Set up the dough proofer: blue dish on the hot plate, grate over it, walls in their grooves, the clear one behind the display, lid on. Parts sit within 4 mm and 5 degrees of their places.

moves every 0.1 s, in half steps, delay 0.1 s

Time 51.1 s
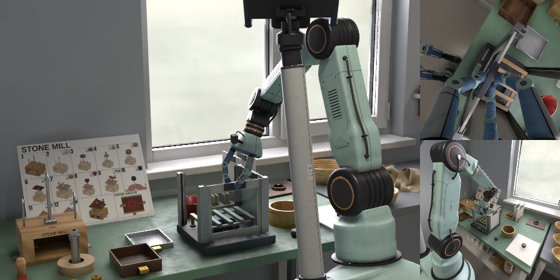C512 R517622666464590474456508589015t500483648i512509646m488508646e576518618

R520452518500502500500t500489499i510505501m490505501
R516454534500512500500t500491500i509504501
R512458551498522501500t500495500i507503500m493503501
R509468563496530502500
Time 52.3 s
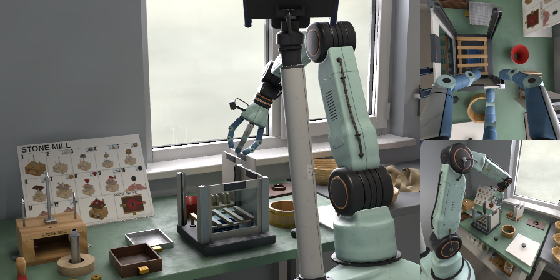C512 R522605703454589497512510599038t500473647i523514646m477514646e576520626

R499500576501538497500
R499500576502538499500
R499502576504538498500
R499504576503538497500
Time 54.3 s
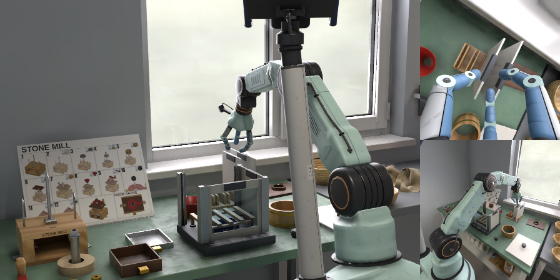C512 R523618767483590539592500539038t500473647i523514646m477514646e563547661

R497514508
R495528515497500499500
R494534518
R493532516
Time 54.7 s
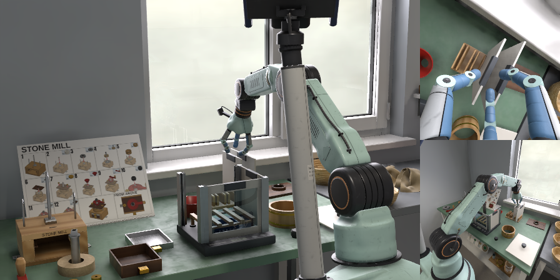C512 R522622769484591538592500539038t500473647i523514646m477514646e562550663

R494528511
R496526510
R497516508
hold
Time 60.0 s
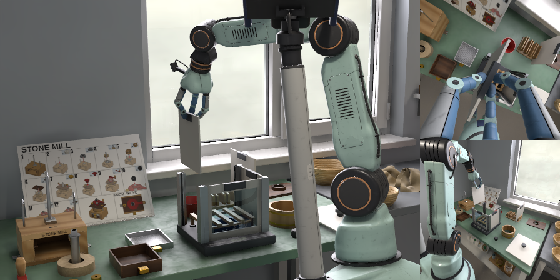C512 R486574673480591536592505540012t500485647i511507646m489508646e576516611

R499518498
hold
hold
hold
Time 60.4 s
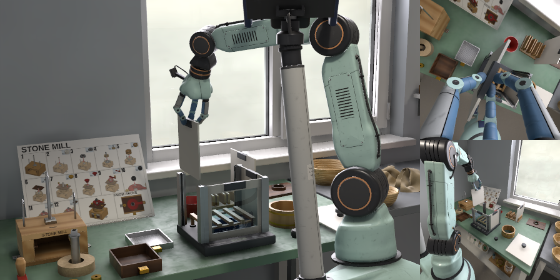C512 R485577673480591535592505540012t500485647i511507646m489508646e576516611

R498508501497500499500
R497514499497500497500
R499512498
R499506498
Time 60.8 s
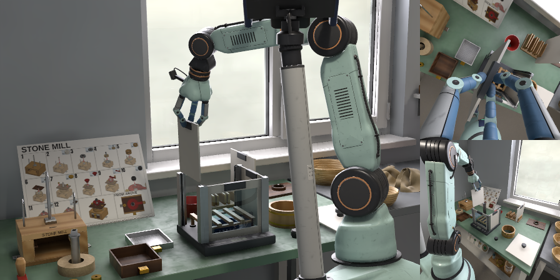C512 R485579673480592534592505540012t500485647i511507646m489508646e575516611

R500506500
R500510500
R500512500
R500510500
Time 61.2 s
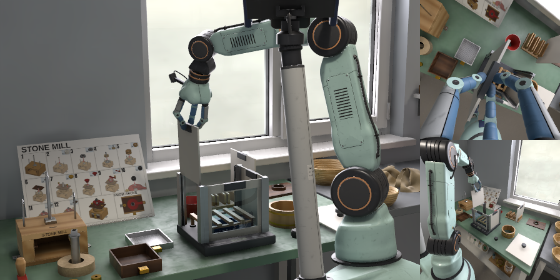C512 R485581672481592534592505540012t500485647i511507646m489508646e575516611

R500506500
hold
hold
hold
R502516499
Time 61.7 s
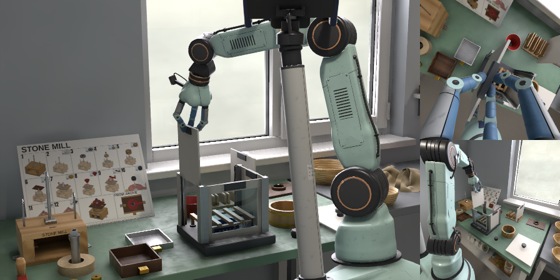C512 R485583672481592534592505540012t500485647i511507646m489508646e575516611

R503534501499500503500
R503548501
R502556499
R500566500
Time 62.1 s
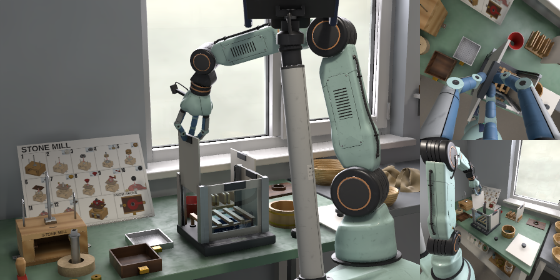C512 R486591673480592533592506540012t500485647i511507646m489508646e574516612

R500574500
R500578500
R500576500
R500572500
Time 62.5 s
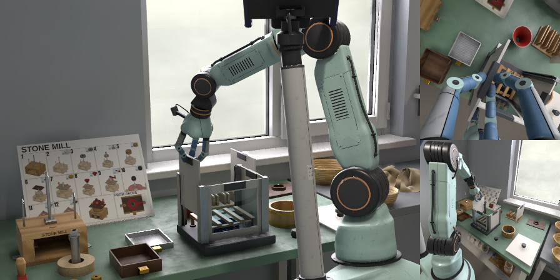C512 R486607673480592533592506540012t500485647i511507646m489508646e571518614

R500564500
R500550500
R500538500
R500528500
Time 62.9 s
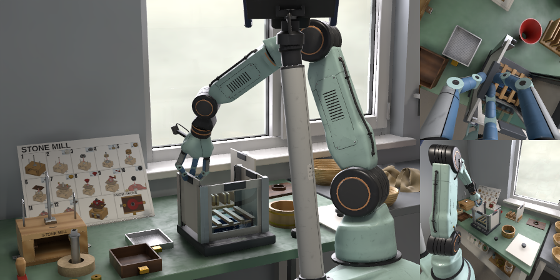C512 R486620672480592533592506540012t500485647i511507646m489508646e566519616

R500520500
hold
R500502500
hold
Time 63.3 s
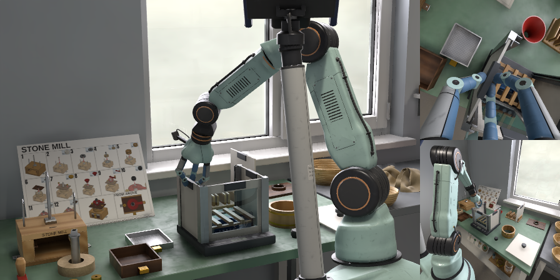C512 R486624672480592533592506540012t500485647i511507646m489508646e565520617

hold
Rt500501499i501500500m499500500
R500500500t500499500i499500500m500499500
R504486494t500498500i502501500m498501500
R508468488t500497500i504501500m496501500
R511454485t500491499i510505500m490505500
R514448486t500490499i510505500m488505500
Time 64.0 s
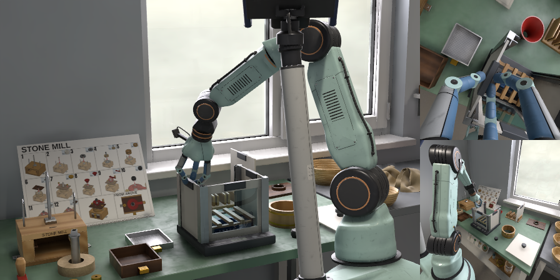C512 R487620671480592533592506540017t500482647i513508646m488509646e567519616

R522448512502500499500t500493499m491504500
R531452548506500500500i504502501
R538462575506500500500
R540474592508502499500
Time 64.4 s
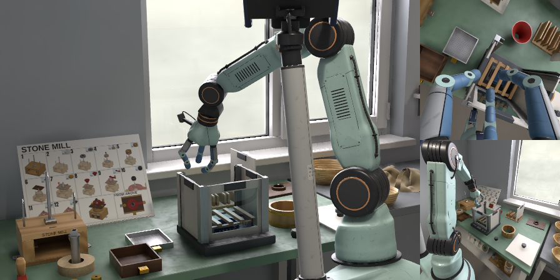C512 R491609674479591535592505540037t500473646i522513646m477514646e574517613

R539484599508502499500
R539490601507502497500m500499500
R540494602507502497500
R540496602507502497500
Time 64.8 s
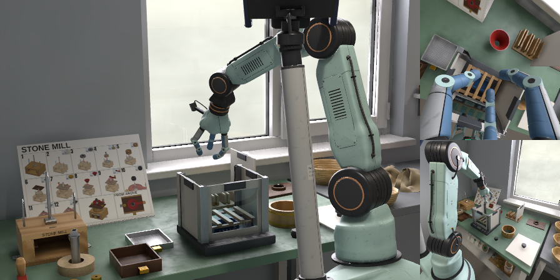C512 R500605695480590539592503539039t500473646i523514647m476514646e573518616

R542500602507504495500
R543502604
R544504601503502497500
R544506601
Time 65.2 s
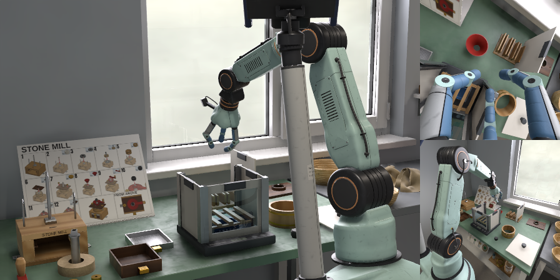C512 R508604715483589543593500538038t500473646i523514647m476513646e569521625

R546506600501502497500
R545510598
R547512598499500498500
R547514599499498498500
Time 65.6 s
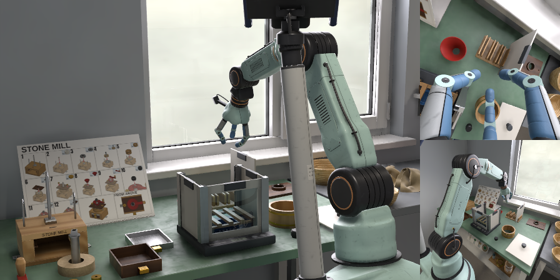C512 R519606740485589542593498537038t500473646i523514647m477513646e567528638

R549520597497498499500
R547524593
R537528580498498501500
R528532562
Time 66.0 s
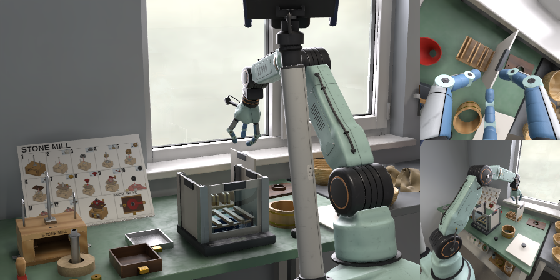C512 R530610761485590540592499538038t500473646i523514647m477513646e567539654

R513532542
R500528522
R497516508
R499506503
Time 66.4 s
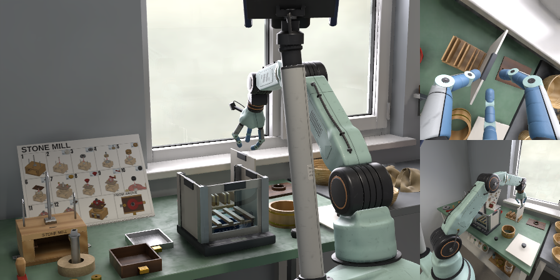C512 R533616771484591539592499539038t500473646i523514647m477513646e567548663

hold
hold
R497514508498498501500
R491528515
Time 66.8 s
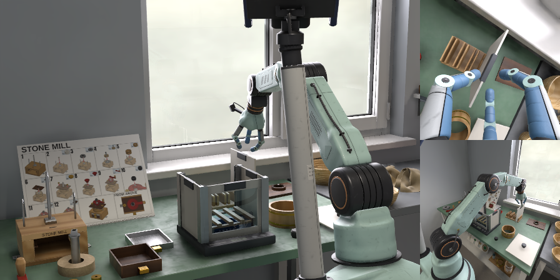C512 R533618771484591539592499539038t500473646i523514647m477513646e567549664

R492534516
R493532516
R495530513
R496524510
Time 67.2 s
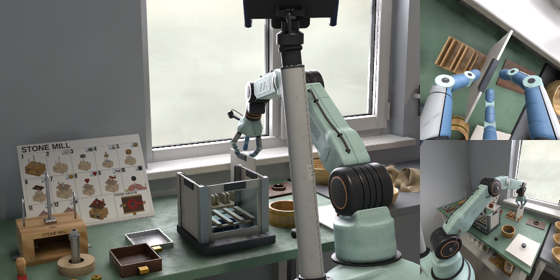C512 R531625775484591538592500540038t500473646i523514647m477513646e566554668

R498516505
R499504503
hold
hold
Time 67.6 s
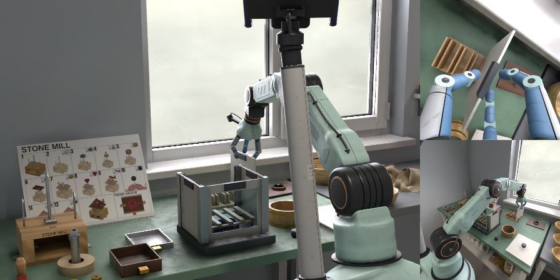C512 R531628776484591538592500540038t500473646i523514647m477513646e565557669

Rt500509500i492495500m509495500
Rt500512501m508496501
Rt500512500i491495499m509495500
Ri495497500
Rt500504500i497498500
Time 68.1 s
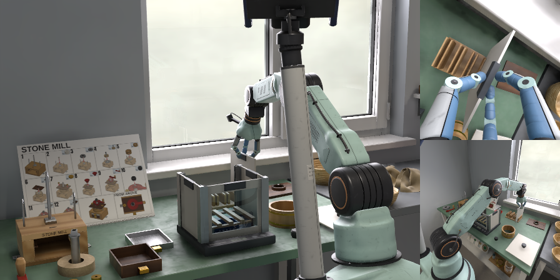C512 R531628776484591538592500540019t500484647i515509647m484509647e565557669

Rt500506499i496496500m504497499
Rt500508498i495495499m505496499
Rt500510496i494494497m506494497
Rt500511495i494493496m506493497
Rt500511493i496492495m506492495
Rt500512492i497492495m506491495
hold
R500496500
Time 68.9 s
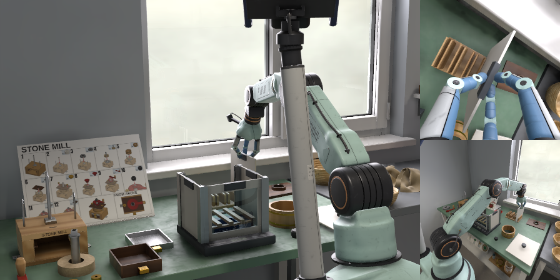C512 R531628776484591538592500540015t500486647i513509647m487509647e565557669

R500484500
R500472500
R502464499
R501460497
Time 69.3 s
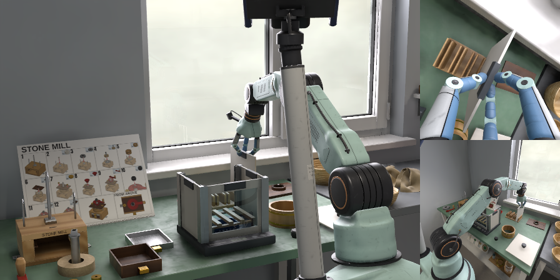C512 R531625776484591538592500540014t500485646i513508646m488508646e565556669

R499462498
R500468500
R500482500
R500494500
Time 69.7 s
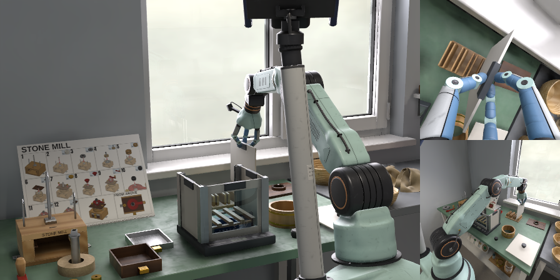C512 R531617776484591538592500540014t500485646i513508646m488508646e566555668

hold
hold
R497488493500492500500
R491478482500484500500
